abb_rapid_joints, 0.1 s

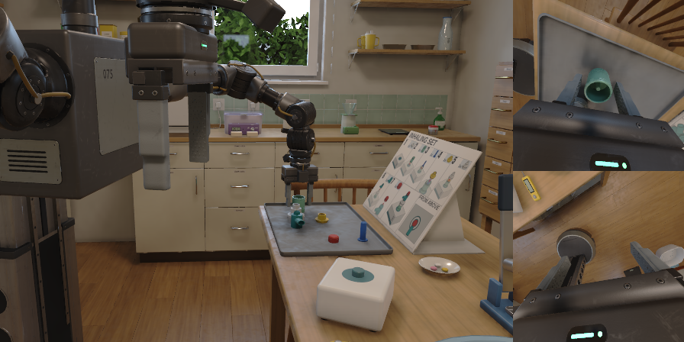R joints -13 136 22 122 -65 38 146, 388 -417 360, 0 0 -100, 0 -100 0, 110. L joints 98 69 -125 87 -63 4 -140, 441 578 36, 0 0 -100, 94 35 0, 59. Torso joints 735. Base. Camera 525 -812 442, -16 96 -21, 99 16 1
T_ROB_R: MoveAbsJ [-12.5,136.1,21.6,122.3,-64.6,38.3,145.6], vmax, fine, tool0;
T_ROB_R: g_MoveTo 110.0;
T_ROB_L: MoveAbsJ [98.1,68.5,-125.1,87.5,-62.8,4.1,-140.3], vmax, fine, tool0;
T_ROB_L: g_MoveTo 59.1;
Set_torso [735.4];
Set_base [0.0,0.0,0.0];

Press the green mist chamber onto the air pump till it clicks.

T_ROB_L: MoveAbsJ [98.1,68.5,-125.1,87.4,-62.8,4.2,-140.4], vmax, fine, tool0;
T_ROB_L: g_MoveTo 19.2;
